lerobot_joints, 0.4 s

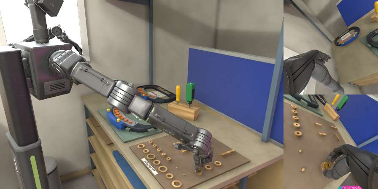R joints 29 76 -65 35 157 -57 -97, 357 -672 39, 0 0 -100, 93 38 0, 31, tips 13 18 105, 20 61 105, 5 61 105, -8 34 55, -18 33 50. L joints -67 79 94 128 86 -80 27, 383 400 368, 0 0 -100, -100 0 0, 81, tips 13 10 103, 18 -89 104, 3 -90 105, -11 -90 102, -24 -88 86. Torso joints 771. Base. Camera -292 -1077 609, 62 71 -33, 75 -66 -2
{"right_j1.pos": 29.3, "right_j2.pos": 76.2, "right_j3.pos": -65.5, "right_j4.pos": 34.7, "right_j5.pos": 157.1, "right_j6.pos": -56.8, "right_j7.pos": -96.6, "right_grip.pos": 38, "right_thumb_x.pos": 12.7, "right_thumb_y.pos": 17.5, "right_thumb_z.pos": 104.6, "right_index_x.pos": 19.7, "right_index_y.pos": 60.9, "right_index_z.pos": 105.0, "right_middle_x.pos": 5.1, "right_middle_y.pos": 60.9, "right_middle_z.pos": 105.3, "right_ring_x.pos": -8.1, "right_ring_y.pos": 33.6, "right_ring_z.pos": 55.3, "right_little_x.pos": -17.8, "right_little_y.pos": 32.9, "right_little_z.pos": 50.0, "left_j1.pos": -67.2, "left_j2.pos": 78.6, "left_j3.pos": 94.4, "left_j4.pos": 127.8, "left_j5.pos": 86.3, "left_j6.pos": -80.4, "left_j7.pos": 26.9, "left_grip.pos": 100, "left_thumb_x.pos": 12.7, "left_thumb_y.pos": 10.4, "left_thumb_z.pos": 103.3, "left_index_x.pos": 17.7, "left_index_y.pos": -89.1, "left_index_z.pos": 104.2, "left_middle_x.pos": 3.3, "left_middle_y.pos": -89.5, "left_middle_z.pos": 105.2, "left_ring_x.pos": -10.5, "left_ring_y.pos": -90.1, "left_ring_z.pos": 102.1, "left_little_x.pos": -23.6, "left_little_y.pos": -87.9, "left_little_z.pos": 85.7, "t1.pos": 770.8, "forward.pos": 0.0, "left.pos": 0.0, "turn_left.pos": 0.0}

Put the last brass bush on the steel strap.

{"right_j1.pos": 29.2, "right_j2.pos": 75.6, "right_j3.pos": -65.4, "right_j4.pos": 34.0, "right_j5.pos": 156.9, "right_j6.pos": -56.9, "right_j7.pos": -96.9, "right_grip.pos": 31, "right_thumb_x.pos": 12.6, "right_thumb_y.pos": 22.5, "right_thumb_z.pos": 104.6, "right_index_x.pos": 19.7, "right_index_y.pos": 57.9, "right_index_z.pos": 105.0, "right_middle_x.pos": 5.1, "right_middle_y.pos": 56.9, "right_middle_z.pos": 105.3, "right_ring_x.pos": -8.2, "right_ring_y.pos": 33.6, "right_ring_z.pos": 55.3, "right_little_x.pos": -18.0, "right_little_y.pos": 33.3, "right_little_z.pos": 49.6, "left_j1.pos": -67.2, "left_j2.pos": 78.6, "left_j3.pos": 94.4, "left_j4.pos": 127.8, "left_j5.pos": 86.3, "left_j6.pos": -80.4, "left_j7.pos": 26.9, "left_grip.pos": 100, "left_thumb_x.pos": 12.7, "left_thumb_y.pos": 10.4, "left_thumb_z.pos": 103.3, "left_index_x.pos": 17.7, "left_index_y.pos": -89.1, "left_index_z.pos": 104.2, "left_middle_x.pos": 3.3, "left_middle_y.pos": -89.5, "left_middle_z.pos": 105.2, "left_ring_x.pos": -10.5, "left_ring_y.pos": -90.1, "left_ring_z.pos": 102.1, "left_little_x.pos": -23.6, "left_little_y.pos": -87.9, "left_little_z.pos": 85.7, "t1.pos": 770.8, "forward.pos": -0.2, "left.pos": 0.1, "turn_left.pos": 0.0}
